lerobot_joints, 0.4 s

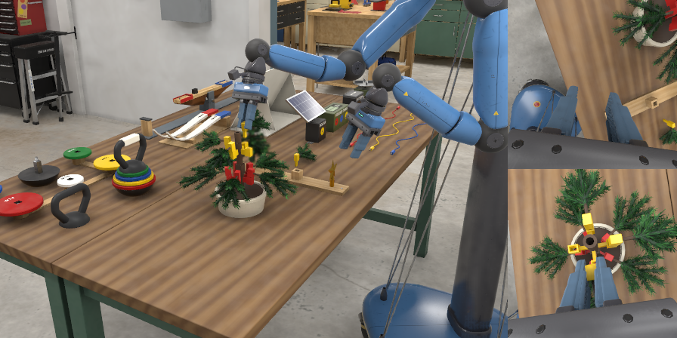R joints -18 42 67 18 -91 141, 677 46 262, 19 38 -91, 86 -50 -3, 13. L joints -10 -15 140 0 -102 -138, 381 162 223, 37 -7 -93, 49 -84 25, 40. Torso joints 778. Base. Camera 663 1576 763, -1 -92 -39, -100 1 -1
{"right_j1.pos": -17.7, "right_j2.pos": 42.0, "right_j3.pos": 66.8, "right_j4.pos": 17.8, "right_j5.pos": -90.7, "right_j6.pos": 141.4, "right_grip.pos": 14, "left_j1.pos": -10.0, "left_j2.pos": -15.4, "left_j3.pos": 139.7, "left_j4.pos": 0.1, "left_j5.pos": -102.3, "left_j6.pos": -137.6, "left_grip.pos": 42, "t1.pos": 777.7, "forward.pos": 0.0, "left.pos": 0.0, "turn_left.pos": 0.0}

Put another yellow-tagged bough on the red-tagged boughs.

{"right_j1.pos": -17.8, "right_j2.pos": 42.7, "right_j3.pos": 64.9, "right_j4.pos": 17.6, "right_j5.pos": -90.0, "right_j6.pos": 141.8, "right_grip.pos": 0, "left_j1.pos": -9.9, "left_j2.pos": -15.4, "left_j3.pos": 139.6, "left_j4.pos": 0.2, "left_j5.pos": -102.3, "left_j6.pos": -137.7, "left_grip.pos": 42, "t1.pos": 777.7, "forward.pos": 0.0, "left.pos": -0.1, "turn_left.pos": 0.0}
